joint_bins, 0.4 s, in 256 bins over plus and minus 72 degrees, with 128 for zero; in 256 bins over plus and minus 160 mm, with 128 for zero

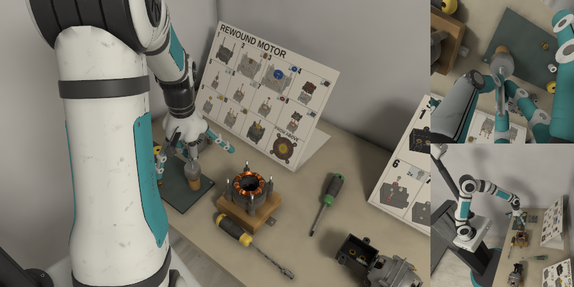R joints -51 24 116 0 39 -24, 360 365 141, 0 0 -100, 27 96 0, 1, tips 0 -9 146, 91 -30 144, 4 7 147, -6 7 146, -100 -32 140. Torso joints 688. Base. Camera 70 -178 817, 39 57 -73, 79 -61 -6

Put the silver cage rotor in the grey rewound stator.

128 122 127 128 135 128 37 128 128 128 128 128 128 128 127 127 128 128 128 128 128 128 128 128 128 128
